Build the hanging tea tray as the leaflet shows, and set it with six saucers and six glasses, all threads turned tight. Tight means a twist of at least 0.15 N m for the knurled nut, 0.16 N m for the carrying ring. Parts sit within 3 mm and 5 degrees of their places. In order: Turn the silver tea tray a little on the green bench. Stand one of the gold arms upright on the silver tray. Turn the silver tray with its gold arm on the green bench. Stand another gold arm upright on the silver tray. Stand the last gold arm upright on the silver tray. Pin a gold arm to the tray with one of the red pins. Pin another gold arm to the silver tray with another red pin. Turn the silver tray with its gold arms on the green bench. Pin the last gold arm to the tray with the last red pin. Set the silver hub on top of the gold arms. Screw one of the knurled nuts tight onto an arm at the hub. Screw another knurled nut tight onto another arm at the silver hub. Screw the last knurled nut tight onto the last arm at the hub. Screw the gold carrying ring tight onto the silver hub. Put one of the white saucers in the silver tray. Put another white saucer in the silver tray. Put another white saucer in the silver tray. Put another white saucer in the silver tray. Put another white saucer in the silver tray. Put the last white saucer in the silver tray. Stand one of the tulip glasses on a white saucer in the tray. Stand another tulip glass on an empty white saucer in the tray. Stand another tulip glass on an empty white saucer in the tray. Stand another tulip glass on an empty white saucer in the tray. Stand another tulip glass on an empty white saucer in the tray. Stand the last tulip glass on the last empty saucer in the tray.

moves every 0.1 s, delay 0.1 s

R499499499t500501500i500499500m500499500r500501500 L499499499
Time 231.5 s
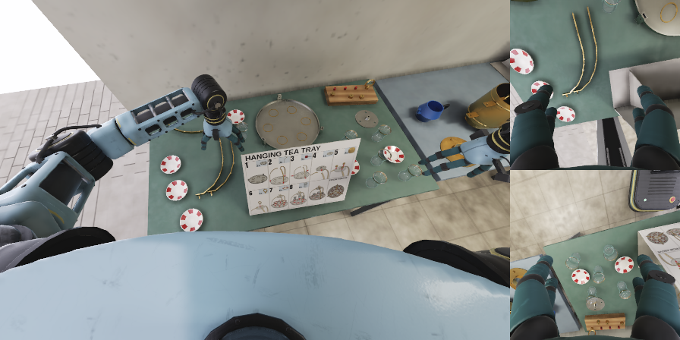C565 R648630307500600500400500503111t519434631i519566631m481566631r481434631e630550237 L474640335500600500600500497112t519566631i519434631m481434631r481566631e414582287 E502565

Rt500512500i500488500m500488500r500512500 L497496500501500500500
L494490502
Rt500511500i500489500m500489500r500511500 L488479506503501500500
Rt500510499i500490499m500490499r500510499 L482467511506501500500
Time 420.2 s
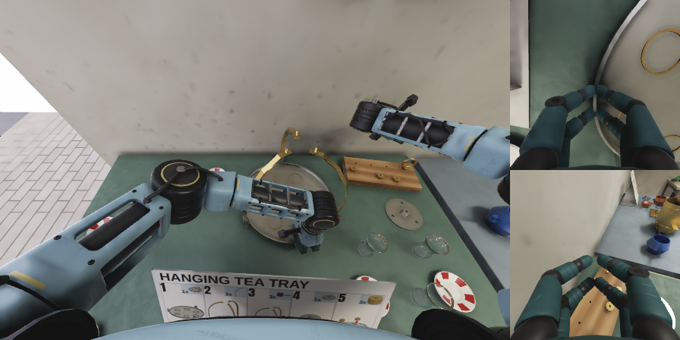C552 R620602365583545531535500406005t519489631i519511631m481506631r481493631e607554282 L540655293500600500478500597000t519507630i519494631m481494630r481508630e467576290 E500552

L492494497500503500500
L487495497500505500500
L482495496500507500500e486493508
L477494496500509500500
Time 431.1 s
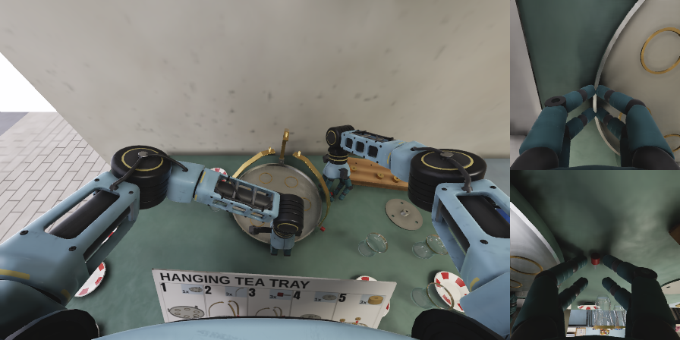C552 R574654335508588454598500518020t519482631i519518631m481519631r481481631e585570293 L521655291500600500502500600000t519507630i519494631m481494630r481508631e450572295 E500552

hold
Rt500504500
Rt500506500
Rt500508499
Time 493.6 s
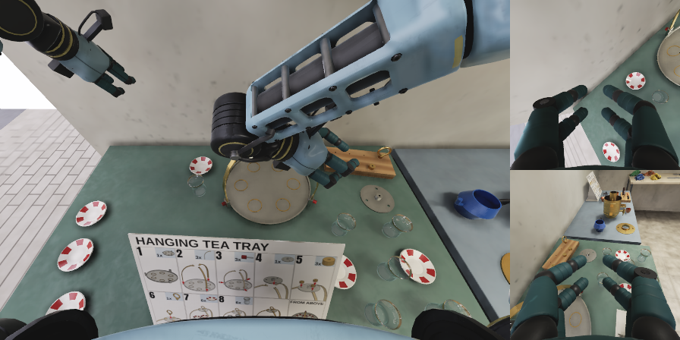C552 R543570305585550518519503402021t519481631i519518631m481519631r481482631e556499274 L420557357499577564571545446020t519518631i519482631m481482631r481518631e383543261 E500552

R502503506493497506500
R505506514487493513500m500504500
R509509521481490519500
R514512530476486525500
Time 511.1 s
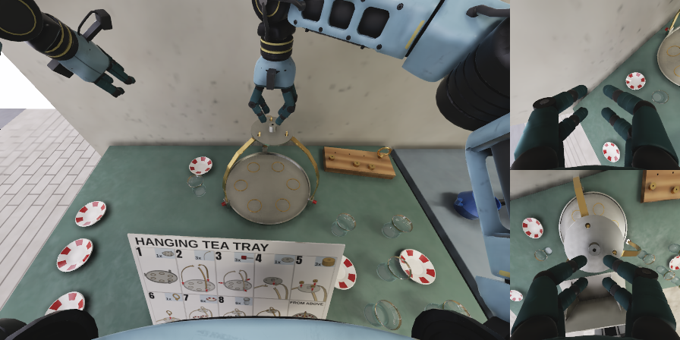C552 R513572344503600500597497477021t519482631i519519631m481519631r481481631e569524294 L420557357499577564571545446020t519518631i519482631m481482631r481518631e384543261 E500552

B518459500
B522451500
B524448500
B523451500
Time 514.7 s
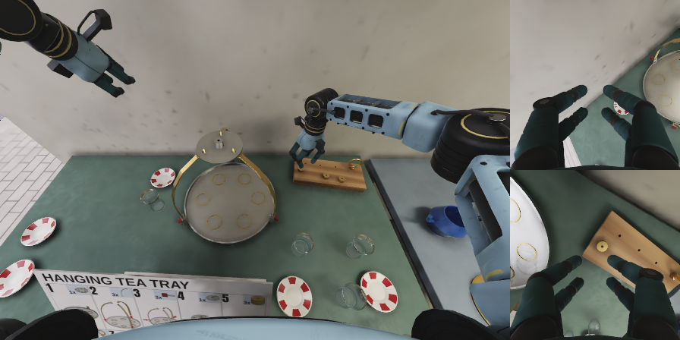C552 R547631357500600499589500546034t519475631i519525631m481525631r481475631e586552295 L420557357499577564571545446020t519518631i519482631m481482631r481518631e383543261 E500552

R507527502
R503517501
R502509499
hold
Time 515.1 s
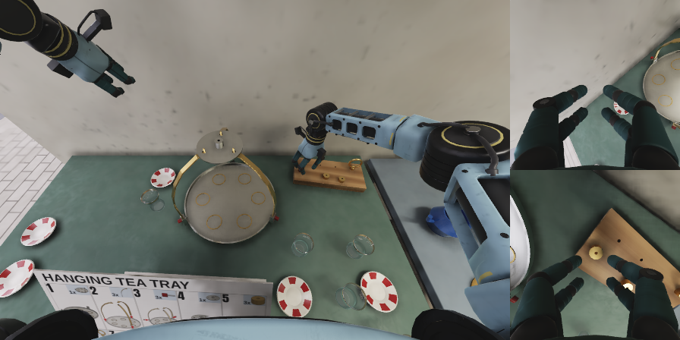C552 R549640358500600500586500551034t519475631i519525631m481525631r481475631e585558295 L420557357499577564571545446020t519518631i519482631m481482631r481518631e383543261 E500552

hold
hold
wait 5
R501502499
R501504499
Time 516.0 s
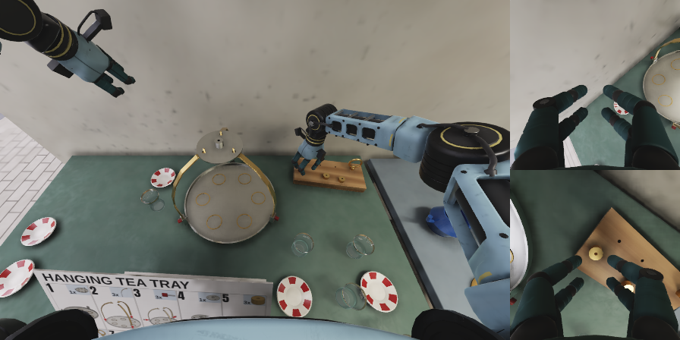C552 R550641358500600500586500551034t519475631i519525631m481525631r481475631e585558295 L420557357499577564571545446020t519518631i519482631m481482631r481518631e383543261 E500552

R501508499
R501511499
R502512499
R502513499
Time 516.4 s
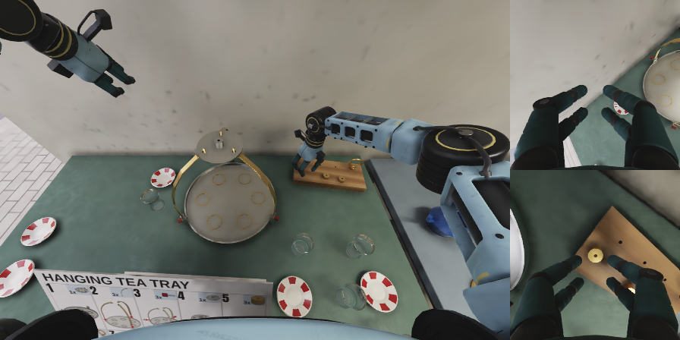C552 R550644358500600500586500551034t519475631i519525631m481525631r481475631e584560295 L420557357499577564571545446020t519518631i519482631m481482631r481518631e383543261 E500552

R501511499
R501510499
R501506499
R501504499
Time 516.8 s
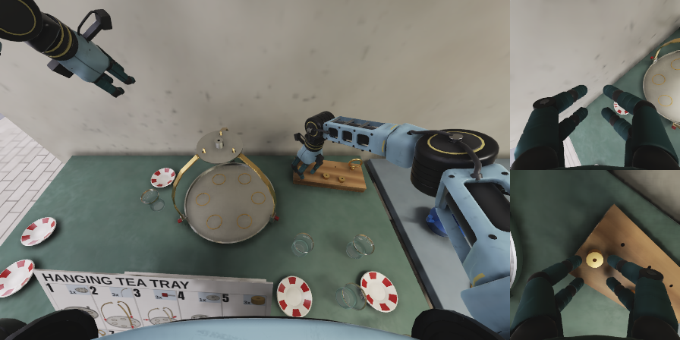C552 R550648358500600500586500551034t519475631i519525631m481525631r481475631e583562296 L420557357499577564571545446020t519518631i519482631m481482631r481518631e383543261 E500552

hold
R500501499
hold
hold
hold
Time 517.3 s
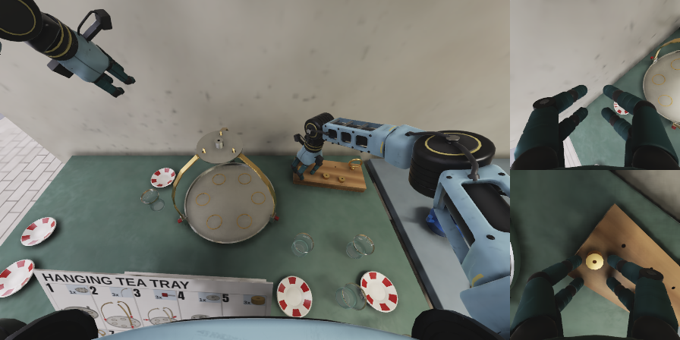C552 R550648358500600500586500551034t519475631i519525631m481525631r481475631e583563296 L420557357499577564571545446020t519518631i519482631m481482631r481518631e383543261 E500552

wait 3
R500500499
hold
hold
Rt500505500i500495500m500495500r500505500
Rt500510500
Rm500495500r500505500
Rt500504500i500495500m500495500r500505500
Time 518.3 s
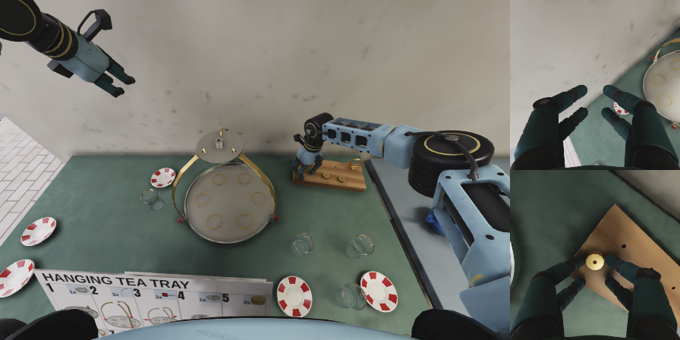C552 R550648358500600500586500551024t519481631i519521631m481522631r481479631e582563296 L420557357499577564571545446020t519518631i519482631m481482631r481518631e383543261 E500552

Rt500500501i500495500m500495500r500505500
Rt500499500i500500499m500495500
Rt500510497i500486495m500487495r500513495
Rt500519491i500473487m500475487r500525487
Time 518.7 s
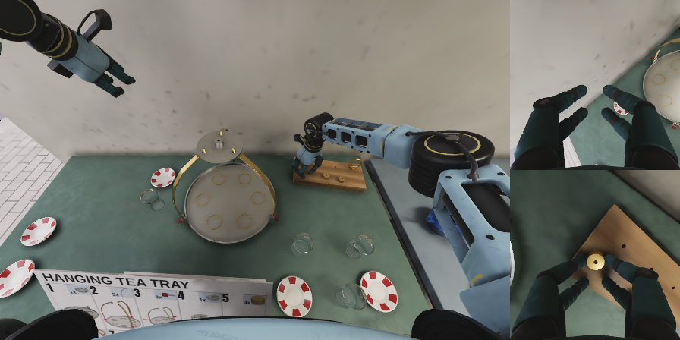C552 R550648359500600500586500551021t519482631i519520631m481518631r481483631e583563296 L420557357499577564571545446020t519518631i519482631m481482631r481518631e383543261 E500552

Rt500522490i500468484m500472484r500528484
Rt500518492i500472487m500484491r500516491
Rt500517493i500473488m500488494r500513494
Rt500515494i500475489m500489495r500511495
Ri500476490m500490496r500510496
Rt500514495i500477491m500491496r500509496
Rt500513495i500479491m500492496r500507496
Rt500512496i500480493m500494497r500506497
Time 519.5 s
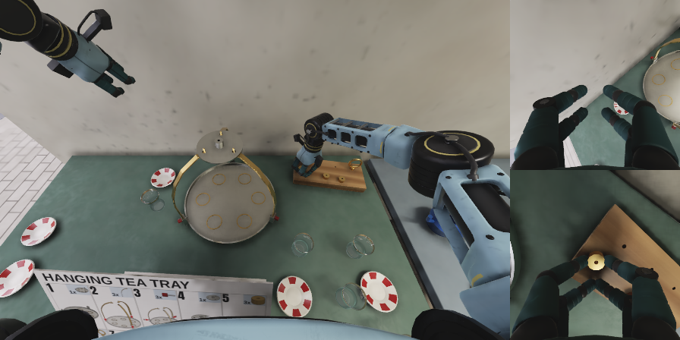C552 R550649358500600500586500551017t519485630i519519631m481506627r481495627e583563296 L420557357499577564571545446020t519518631i519482631m481482631r481518631e383543261 E500552

Rt500511496i500482494m500495498r500504498
Rt500510496i500484494m500497498r500503498
Rt500509497i500485495m500498499r500502499
R501498499i500486495m500499499r500501499
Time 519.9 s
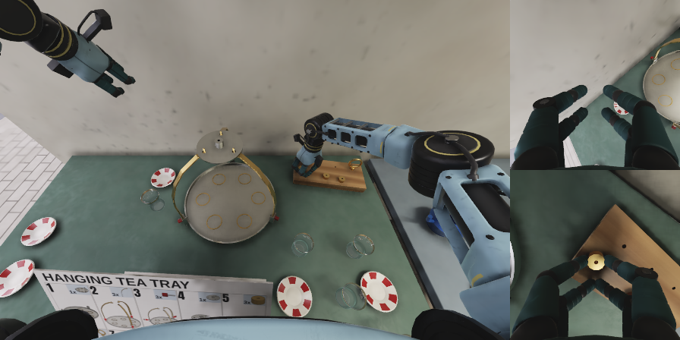C552 R550649358500600500586500551017t519485630i519519631m481507627r481494627e583563296 L420557357499577564571545446020t519518631i519482631m481482631r481518631e383543261 E500552

R501495498t500508498i500487496m500499500r500501500
R501489498
R501481498m500499500
R500474498500499500500t500508497i500488496m500499500r500501500
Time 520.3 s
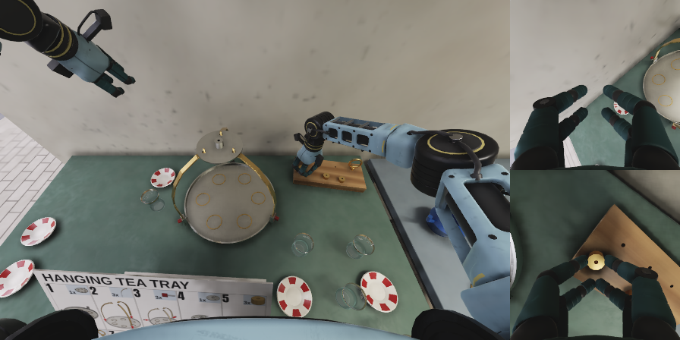C552 R550647358500600500586500551018t519485631i519519631m481507628r481493628e583562295 L420557357499577564571545446020t519518631i519482631m481482631r481518631e383543261 E500552

R501468499t500506498i500490497m500502501r500498501
R499464498t500505498i500491497m500503501r500497501
R497461498500497500500t500504499i500493498m500504502r500496502
R490457496500492501500m500504501r500496501
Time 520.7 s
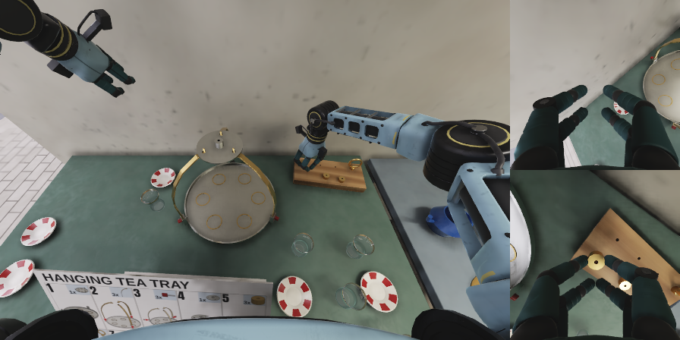C552 R550638358500600500586500551018t519484631i519519631m481509628r481492628e586557295 L420557357499577564571545446020t519518631i519482631m481482631r481518631e383543261 E500552

R481453494500485502500
R470448490500477502500
R459444487501469503500t500505498m500500499r500500499
R452441483501462503500t500506498i500491497m500498499r500502499e487473503
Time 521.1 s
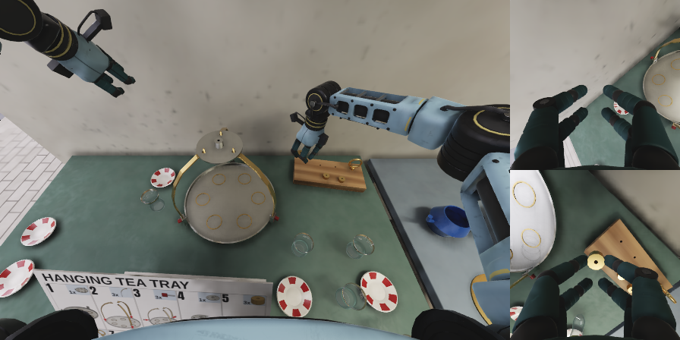C552 R545624357498600501578501563019t519484631i519519631m481512629r481489629e588550295 L420557357499577564571545446020t519518631i519482631m481482631r481518631e383543261 E500552

R448440480501458503500t500507498i500489497m500496499r500504499
R446440477501455502500t500509497i500486495m500494498r500506498
R445440475501454501500
R445440473501452500500t500508497i500487496m500497499r500502499
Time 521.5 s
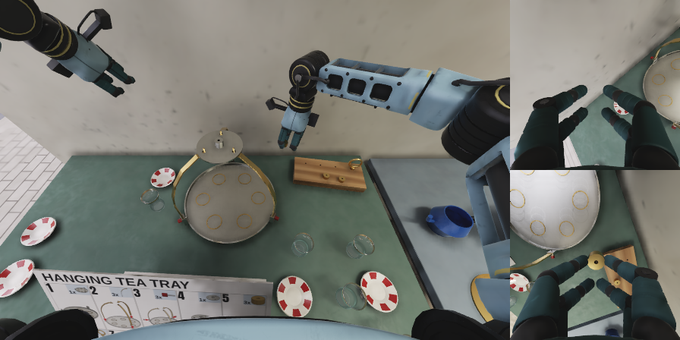C552 R526602350495600501538501593018t519485631i519519631m481508628r481493628e584541295 L420557357499577564571545446020t519518631i519482631m481482631r481518631e383543261 E500552

R446440470501452499500t500506498i500489497m500501501r500499501
R448443469501452498500t500505498i500491497m500503501r500497501
R449447468501453497500i500492498m500504502r500496502
R455457470500457497500t500504499i500493498m500504501r500496501
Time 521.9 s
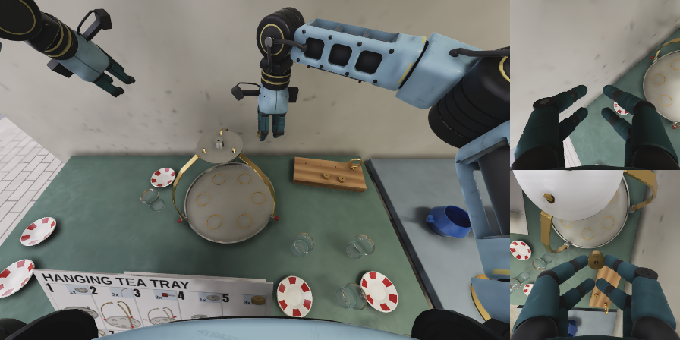C552 R511585342496600500492499600018t519485631i519519631m481508628r481492628e575534296 L420557357499577564571545446020t519518631i519482631m481482631r481518631e383543261 E500552

R463471474500464497500
R474488480500474498500i500492497m500501500r500499500
R485504487500483499500t500506498i500491497m500499500r500501500
R493512493m500498499r500502499
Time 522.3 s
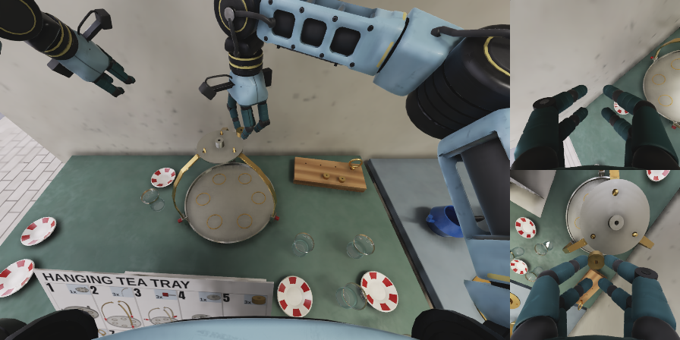C552 R497574333500600500448500586019t519484631i519519631m481512629r481489629e564529296 L420557357499577564571545446020t519518631i519482631m481482631r481518631e384543261 E500552

R498515496i500490497
R500511498i500491497
hold
hold
